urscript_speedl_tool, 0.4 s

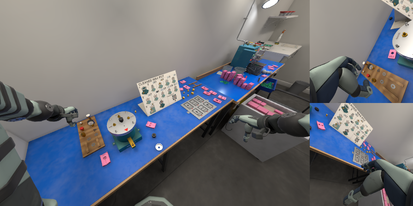R 396 426 276, 2 100 -1, -8 1 100, 81, tips 13 -10 103, 18 89 104, 3 90 105, -11 90 102. L -404 427 332, -1 100 0, 29 0 -96, 20, tips 14 -17 91, 14 -62 91, 5 -37 63, -9 -34 56. Base. Camera 1503, 0 67 74, 100 0 0

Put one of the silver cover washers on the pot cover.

speedl(in_tool([-0.003, 0.000, 0.001, 0.00, 0.00, 0.00]), a=5) # right
rq_move(0) # right
set_thumb([0.000, 0.000, 0.000]) # right
set_index([0.000, 0.000, 0.000]) # right
set_middle([0.000, 0.000, 0.000]) # right
set_ring([0.000, 0.000, 0.000]) # right
speedl(in_tool([0.001, 0.000, 0.030, 0.00, 0.00, -0.01]), a=5) # left
rq_move(192) # left
set_thumb([0.000, 0.000, 0.000]) # left
set_index([0.000, 0.000, 0.000]) # left
set_middle([0.000, 0.000, 0.000]) # left
set_ring([0.000, 0.000, 0.000]) # left
set_base([0.000, 0.000, 0.000])
